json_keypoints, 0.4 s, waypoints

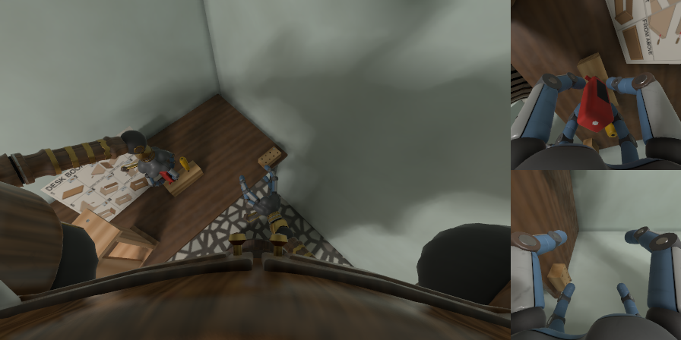R 474 12 169, 90 44 -1, 31 -64 71, 144, tips 0 -82 179, 81 0 179, 0 82 179, -82 1 179. L 491 420 176, 4 -1 -100, 38 92 0, 60, tips 0 40 179, 39 0 179, 0 -39 179, -40 0 179. Base. Camera 95 4 1075, 42 1 -91, 2 -100 0
{"right": {"points": [366.0, -40.6, 169.6, 448.1, 64.1, 111.1, 499.6, -40.2, 226.8], "thumb": [0.0, -81.7, 179.1], "index": [81.5, -0.2, 178.9], "middle": [-0.1, 82.0, 178.8], "ring": [-81.8, 0.6, 178.8]}, "left": {"points": [485.6, 421.6, 296.1, 506.0, 456.5, 176.4, 475.4, 383.1, 176.2], "thumb": [0.0, 39.7, 178.9], "index": [39.4, -0.1, 178.7], "middle": [0.0, -39.5, 179.1], "ring": [-40.3, 0.1, 179.1]}, "base": [0.0, 0.0, 0.000]}

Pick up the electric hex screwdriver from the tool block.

{"right": {"points": [366.6, -42.0, 169.3, 447.7, 63.5, 110.9, 499.8, -39.5, 227.3], "thumb": [0.0, -81.6, 179.2], "index": [81.8, -0.1, 178.8], "middle": [-0.4, 82.4, 178.5], "ring": [-82.2, 0.3, 178.5]}, "left": {"points": [491.8, 415.5, 296.2, 500.5, 454.8, 176.4, 485.0, 376.8, 176.1], "thumb": [0.0, 39.5, 178.1], "index": [39.6, 0.0, 178.8], "middle": [0.1, -39.5, 179.0], "ring": [-40.1, 0.0, 179.1]}, "base": [-0.4, 0.3, 0.000]}
